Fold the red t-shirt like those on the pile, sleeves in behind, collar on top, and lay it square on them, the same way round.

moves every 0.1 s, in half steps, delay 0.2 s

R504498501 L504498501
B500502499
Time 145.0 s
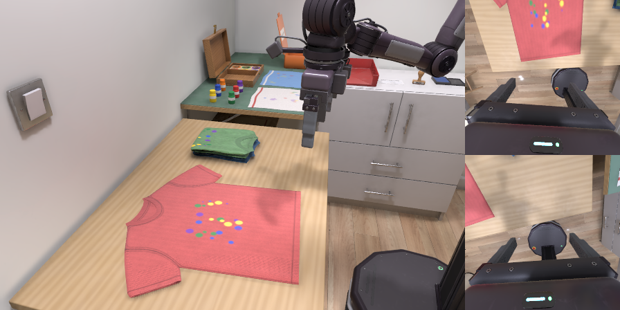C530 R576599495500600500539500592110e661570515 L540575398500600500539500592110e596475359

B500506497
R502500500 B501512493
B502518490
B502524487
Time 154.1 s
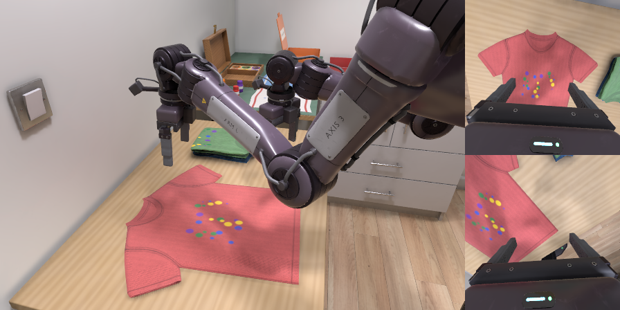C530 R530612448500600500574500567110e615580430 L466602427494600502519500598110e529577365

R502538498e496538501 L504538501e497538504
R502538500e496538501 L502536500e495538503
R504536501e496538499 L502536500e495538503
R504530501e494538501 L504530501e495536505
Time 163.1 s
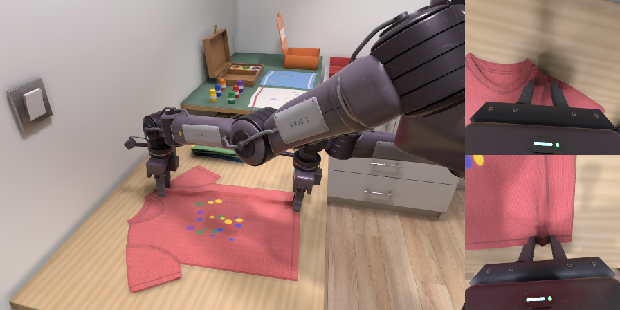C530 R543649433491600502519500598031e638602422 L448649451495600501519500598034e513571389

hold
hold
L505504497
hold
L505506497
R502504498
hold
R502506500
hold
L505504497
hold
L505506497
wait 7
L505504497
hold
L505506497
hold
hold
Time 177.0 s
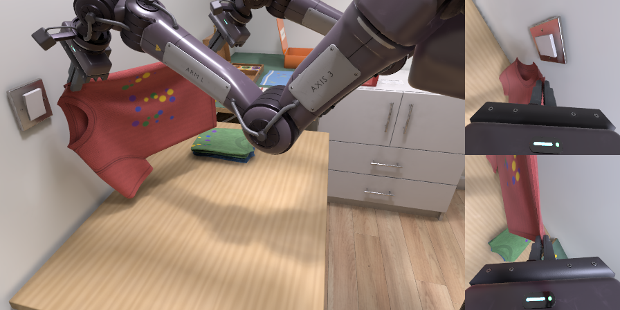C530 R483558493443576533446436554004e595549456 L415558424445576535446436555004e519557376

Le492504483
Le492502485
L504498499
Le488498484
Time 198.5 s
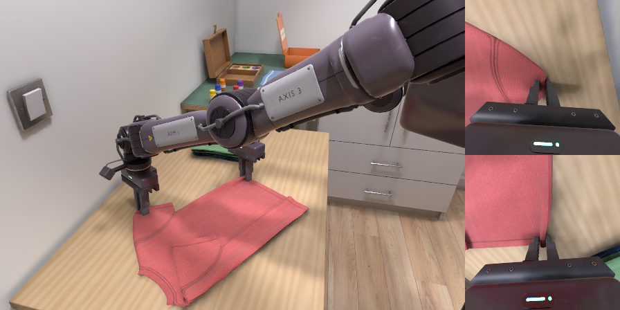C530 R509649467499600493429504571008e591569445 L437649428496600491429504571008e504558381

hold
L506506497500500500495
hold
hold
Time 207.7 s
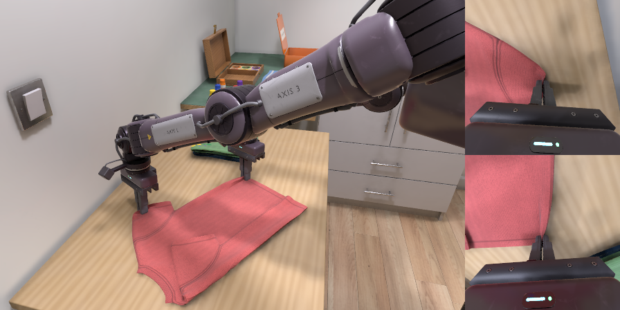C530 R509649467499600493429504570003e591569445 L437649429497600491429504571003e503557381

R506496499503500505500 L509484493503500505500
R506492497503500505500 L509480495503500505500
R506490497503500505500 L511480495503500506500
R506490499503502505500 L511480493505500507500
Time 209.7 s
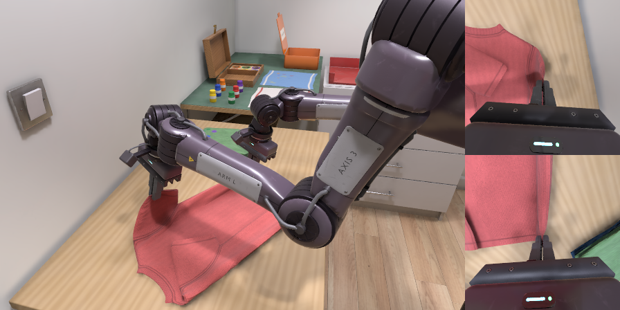C530 R513641463484598509431482570003e608582442 L452625414475596510432475569003e533588354

R509494493505500505500 L530468472507500507500
R509496493505500505500 L530474470507500507500
R509498491505500505500 L532482470505498507500e536506489
R511498491505500507500 L532494470505500507500e535504481
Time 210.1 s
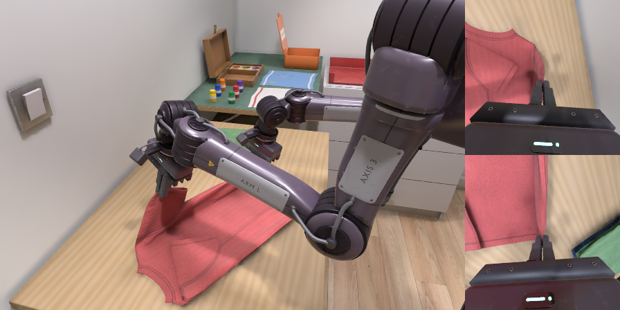C530 R515641462480597514432476569003e613584442 L458618408470594515433468567003e543591351

R511498493505500507500 L530508472505500505500e537504465
R509500493505500505500 L530518472505500507500e535500448
R509500491503500505500 L532524472507500507500e531498436
R509500491503500505500 L530526472507500507500e526492431
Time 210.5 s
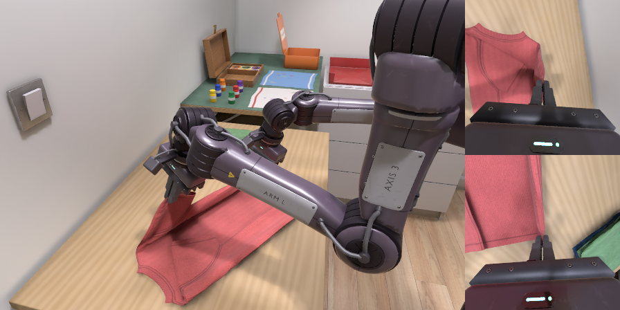C530 R516640460476595518433470568003e618585444 L464618401465592518435462566003e552592345

R509500493505500507500 L530526472505500507500e522488426
R509500495505500507500 L528524474505500507500e517484424
R509502493505500505500 L528524476507500507500
R509502493505500505500 L525522477507500507500
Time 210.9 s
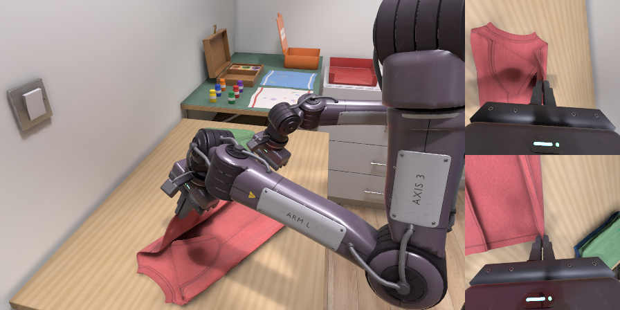C530 R518641458472594521434465567003e622586446 L471624395460589522437456564003e559590330

R509502493505500505500 L525522477505500507500
R509504495505500505500 L523522479505500507500
R506504497503500505500 L521522481505500505500
R506504497503500505500 L521522483503500505500
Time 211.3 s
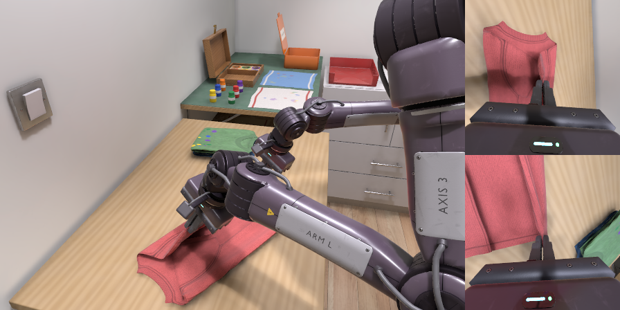C530 R519642456469592525435461565003e625586449 L476630390456586526439450562003e562584313

R507504495505500505500 L520522485e499476464
R507506495505500505500 L518520484502498502500
R505506497503500506500 L516520486502498502500
R506504499503500505500 L514518488501500504500
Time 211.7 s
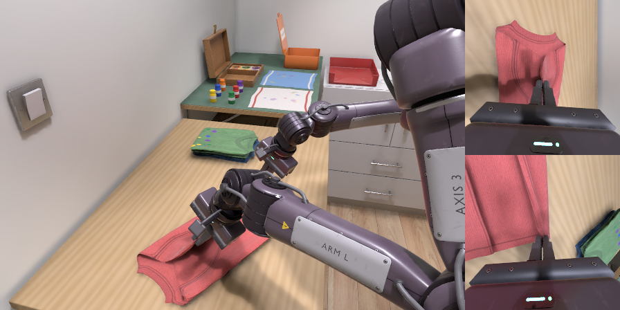C530 R520643456466590528437456564003e627584452 L480635386454584528440447560003e563578303

R506504499503500505500 L512516489
R505506497503500505500 L509516491
R504506499503500505500 L507516495
R504504499503500505500 L507514495
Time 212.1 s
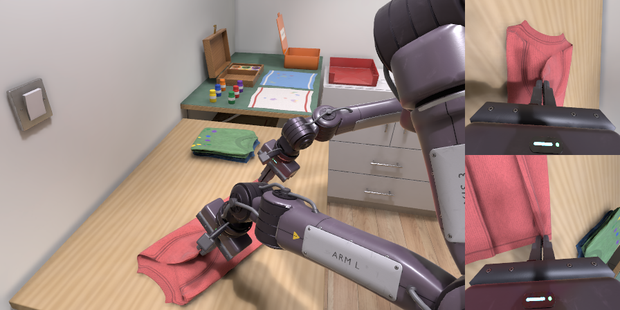C530 R521644455463588530438453563003e629583455 L482639384452583529441446560003e564575299

R502504498504500503500 L507512495
R502504498504500503500 L506510497
R504504499503500505500 L506510497
R504504501503500505500 L505510497
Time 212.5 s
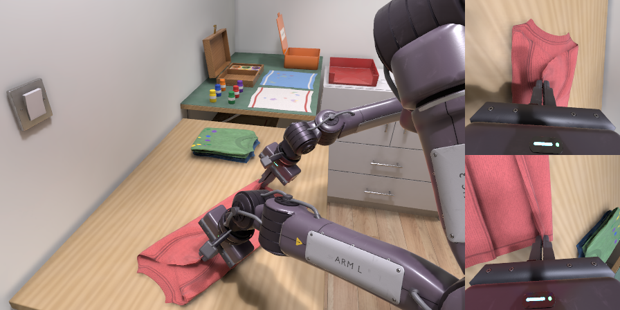C530 R521646455461586532439449561003e629582458 L483643383452583529441445560003e565575299

R502502500504500503500 L504508499
R502502500
R502500500 L502500500
hold
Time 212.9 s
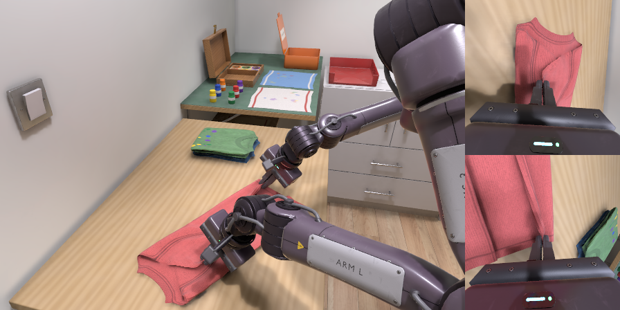C530 R521647455459584535441447560003e629581460 L484645382452583529441446560003e565575299

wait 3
R500500498
L502496498
hold
hold
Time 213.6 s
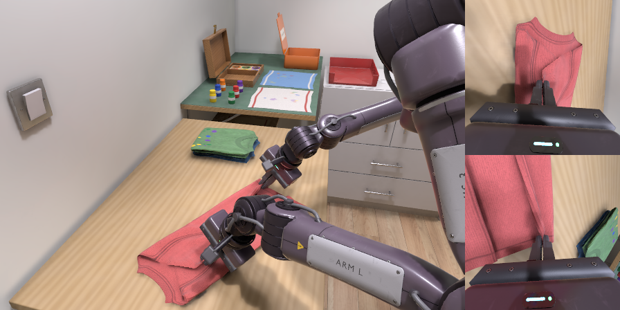C530 R521647454459585534440447560003e629581460 L484645382452583529441446560003e565575299

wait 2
R502494500500500500517 L504496501500498502517
R502490500 L504492501
L502492500500500500500
hold
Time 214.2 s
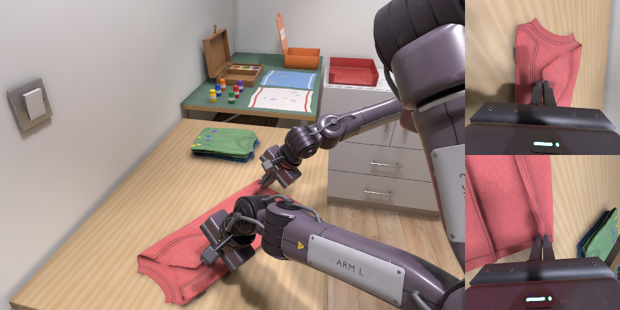C530 R521646455459585534440447560003e629581460 L484645382452583528441445559003e565575298

R502498500
hold
hold
hold
hold
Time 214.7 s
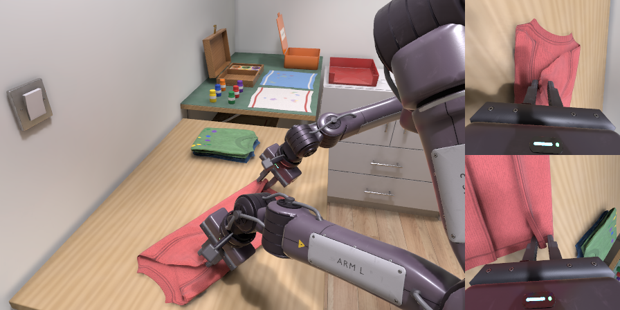C530 R521646455459585534440447560020e629581460 L484644382452583528441445559020e565575298

R506496497500500502503 L507496495500500500503e497496494
R509496491500500502504 L509494491500500500504
R512494489 L512492489
R514494490500498500507 L512492489500500500507
R516494490 L512490489
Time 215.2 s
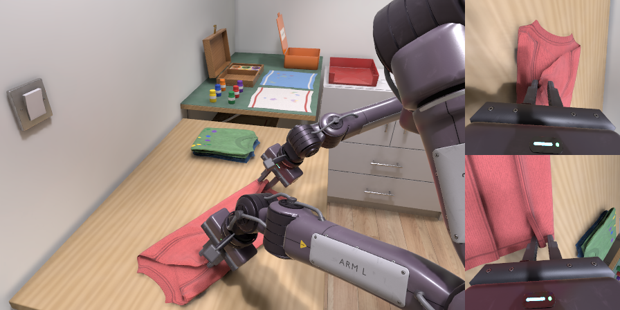C530 R522645453458584534441446560024e630581460 L485643381452583528441445559020e565574297

R514490490500500500503 L511488491500500500503
R512488489 L512488489
R512488487 L512486489
R514486488 L514484490
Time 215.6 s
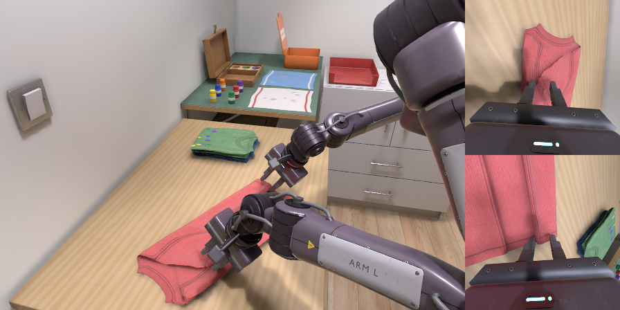C530 R525643451458584534440446560030e632581461 L487641379452583528441446560030e567572295

R514484488498500500504 L516482490500500500504
R514482490 L513478492
R514480490 L513478492
R512478489 L511476493e504486488
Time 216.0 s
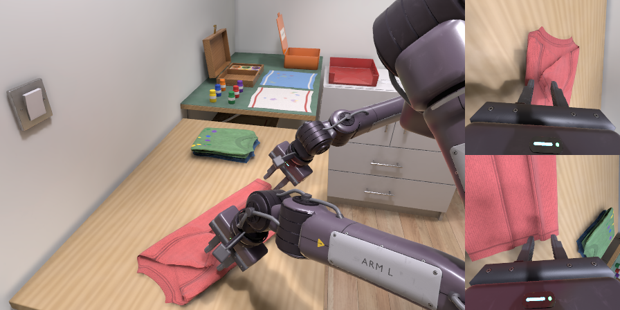C530 R527640448459585533440447560034e634581461 L489638376452583528441446559034e570569293

R511476491500500500503 L508474497500502500503
R511474495498500498500 L504472503500506500500
R510476497495500495500 L500470512498510498500
R510474501495500493500 L497468522496512497500
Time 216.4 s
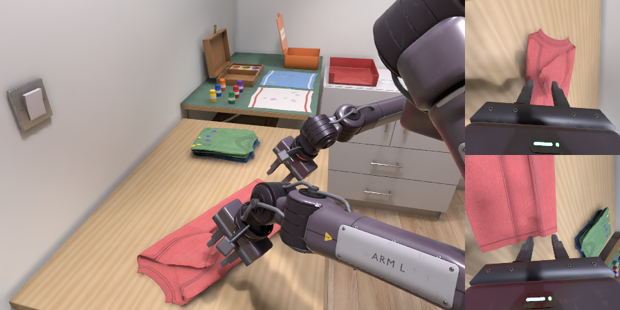C530 R529635446459585533440447560037e636581461 L491632376453583529441446560037e572566291

R511472506495500493500 L492468529496512497500
R511472508495500495500 L489468535498512498500
R511472508495500495503 L489468539498512498503e470542538
R509474507495500495500 L491470537498510498500e469546548
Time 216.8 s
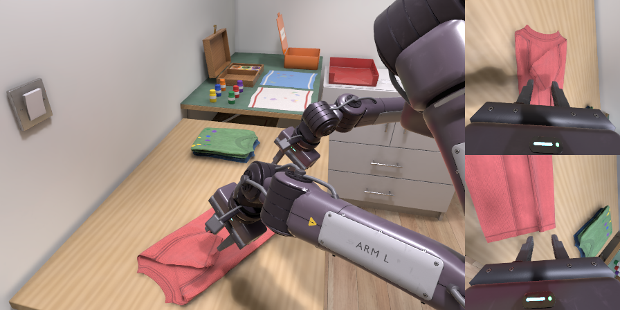C530 R531630447463588529438453563037e639584454 L489626381457585531446448566037e569569293

R509478507497500495500 L492474531498508498500e477546553
R507486505498500498500 L495484520498504500500e487530539
Le496510516
hold
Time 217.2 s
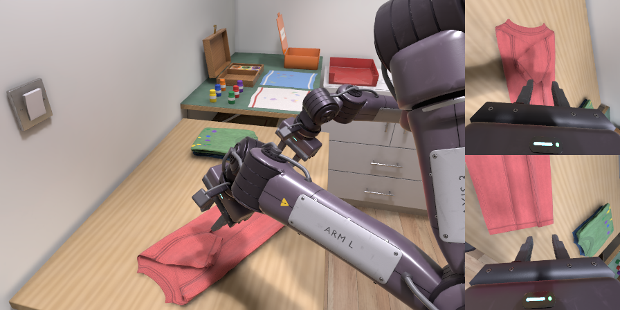C530 R533625449466590526436457564040e640588446 L487620388460585533450449570040e563579303

hold
hold
hold
R510500501 L509498509498510502500
R518500502498498498500 L515498520497518504500
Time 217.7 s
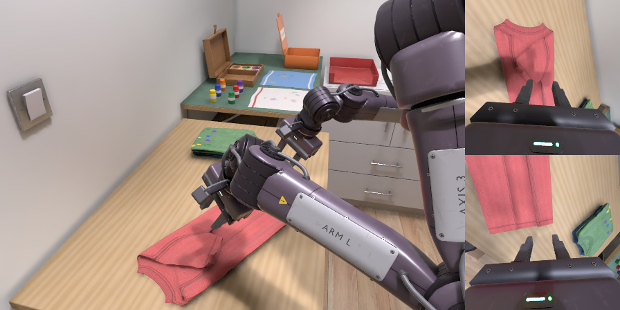C530 R533624449466590526436457564040e640588445 L487620389460586533450450571040e563580305

R522498503496498497500 L519500525497520504500
R522498503496498497500 L521500525495522503500
R524500503498498498500 L523500525495524505500
R524500503496498497500 L523502525495524505500e473496492
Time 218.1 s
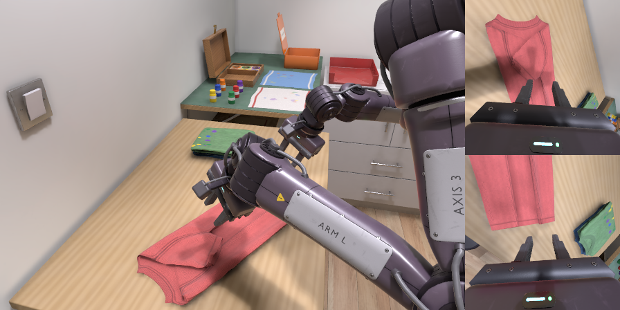C530 R536624449467591524435459564040e642589442 L489620392462586535459450576040e561580304

R526500504496498497500 L524502528495526505500e470498498
R526500502496498497500 L526500528495528505500e473500502
R526500504496498497500 L528500528495528505500e477500505
R528500504496498497500 L530500528493528505500e475502507
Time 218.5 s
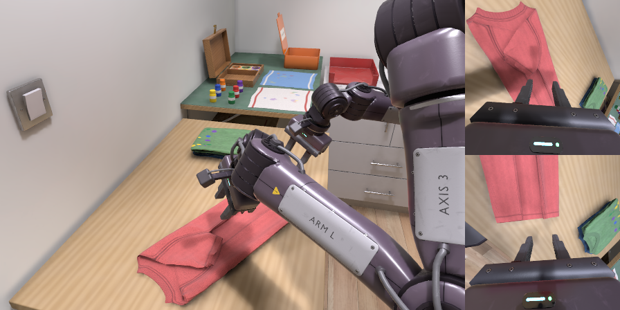C530 R541625450468592521433462564040e646590437 L494620398466586539477452585040e555579303

R530500504497498495500 L532500529493530505500e473504508
R530500504497498495500 L532502529495532505500e474506511
R530500504496496497500 L532502529495532505500e476506513
R532500504496496497500 L537502527493532505500e476506515
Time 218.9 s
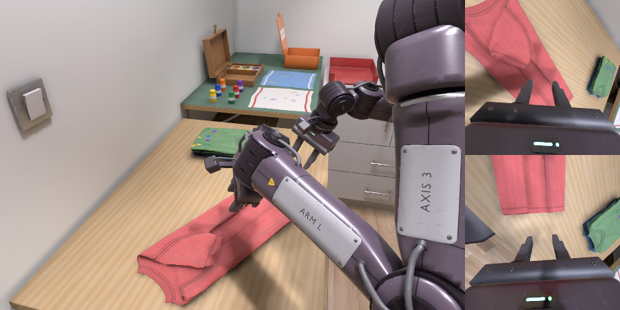C530 R546625451470594518431466564040e649591430 L500620405471586542498456590040e550579304

R532500504497498495500 L537500527493532507500e475508519
R531500506497498495500 L537502527493532507500e477510521
R532500504497498495500 L539502526493534505500
R532500504497498495500 L541502524493534505500
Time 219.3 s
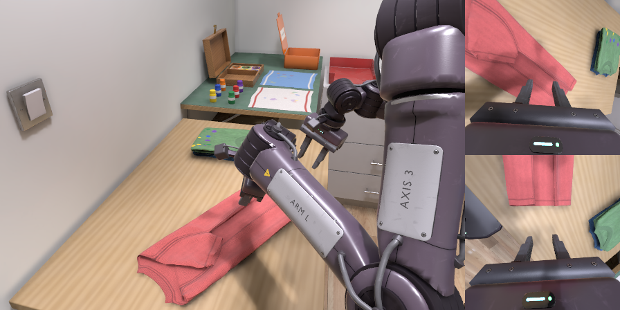C530 R553625452472595515429470563040e651591421 L507621411478587544523461589040e544580307

R534500505496496497500 L541502524493534507500
R532500504496496497500 L539502524495534507500
R520498503e501496480 L524500513497520504500
Re510498503 L510500503498506500500
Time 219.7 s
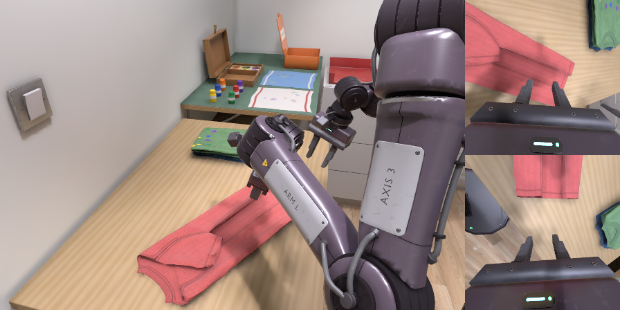C530 R559625453475596512427473563040e652590411 L515622416484588544544466583040e540583313

Re516500514
Re516500516
Re514500516
R502500498500500500500e512500518
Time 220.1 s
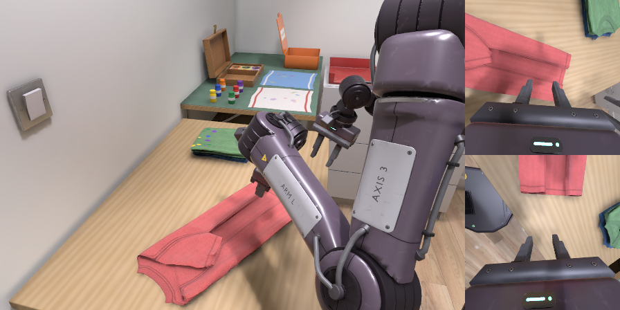C530 R562625454476596510426475562040e654590410 L519622419488589544555469578040e539584315

Re508500517
R502500500500500500503e505500519 L502498500500500500503
R510500501498500500500e505500505 L511498506498510502500
R524500503496498497500e504498482 L528500514495524505500
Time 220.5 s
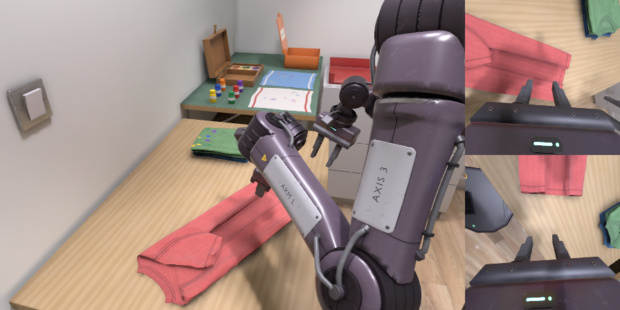C530 R562625453476597510426475562040e657590413 L519622419488589544555469578040e539584315

R534498505497498495500e502496470 L540502520493534507500
R536498505497498495500e502494468 L543502522493536507500e459500535
R534500505496498497500e500494470 L546502520493536507500e437490534
R534502505495496495500 L544504516493536507500e434486537
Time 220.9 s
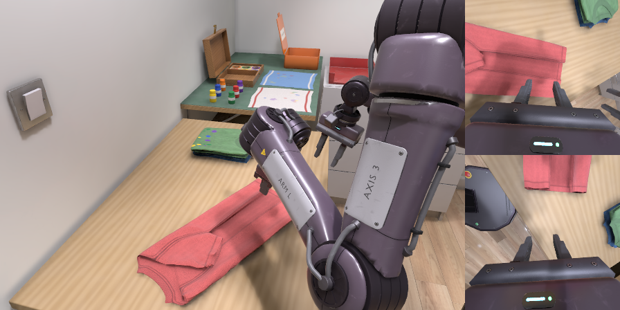C530 R566625454478597507424478562043e658589410 L524622421492590542568474569043e537585321

R534500505495496495500 L544504516493536505500e440486542
R532498504496498497500 L546502514493536505500e445484547
R534500505497498495500 L549500513493534507500e447480551
R534500505497496495500 L553500513493534505500e442474557
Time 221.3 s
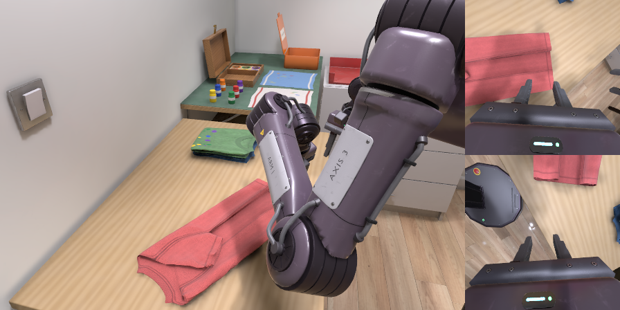C530 R573625455480598503422482560043e657588403 L534623426499592539585481548043e524583329

R534500505496496497500 L553502511493534505500e439466562
R532500504497498495500 L549502509493534505500e444464567
R532500502495498495500 L550502507493534505500e456464569
R532500504497498495500 L552502505493532505500e466464572
